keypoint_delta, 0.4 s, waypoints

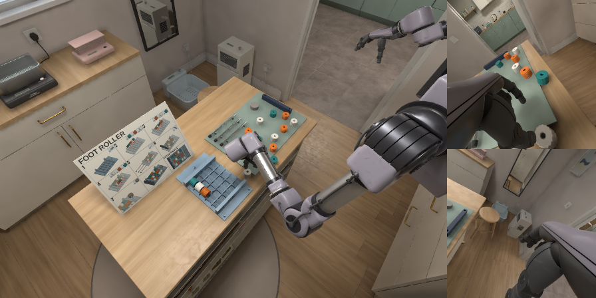R 658 637 986, 0 100 0, -50 0 86, 96, tips 15 -12 123, 26 105 124, 5 106 125, -16 106 122, -40 102 103. L 121 915 586, 2 100 -1, -54 0 -84, 33, tips 15 -13 124, 23 -79 126, 5 -43 74, -11 -40 66, -27 -38 59. Base. Camera 1837, 0 81 58, 100 0 0

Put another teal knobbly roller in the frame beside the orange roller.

R500500500500500500500500500 L589504569517497480523499487t500500500i500500500m500500500r500500500l500500500 B500500500
